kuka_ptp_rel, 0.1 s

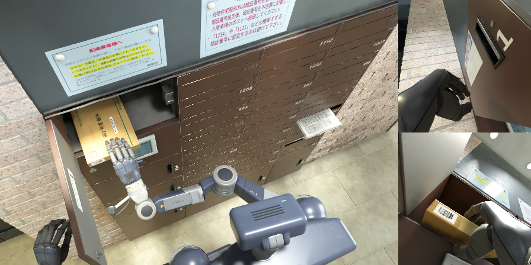R joints -42 88 -79 44 -46 -78 91, 527 312 1288, 99 10 0, 0 0 100, 50, tips 15 14 124, 21 79 125, 4 79 125, -12 80 121, -28 82 110. L joints 82 64 5 82 117 -86 -18, 311 500 1321, 79 -57 -24, -31 -4 -95, 11, tips 15 -34 124, 21 -60 125, 4 -60 125, -12 -61 122, -28 -63 109. Torso joints 535. Camera -76 269 2338, 45 -21 -87, -40 -92 2

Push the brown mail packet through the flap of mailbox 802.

R: GRIP(48.3)
R: SET_thumb({thumb_x -0.1, thumb_y 2.5, thumb_z 0.0})
R: SET_index({index_x 0.0, index_y -2.0, index_z 0.0})
R: SET_middle({middle_x 0.0, middle_y -1.9, middle_z 0.0})
R: SET_ring({ring_x 0.0, ring_y -1.6, ring_z 0.0})
R: SET_little({little_x 0.0, little_y -1.1, little_z 0.0})
L: GRIP(11.5)
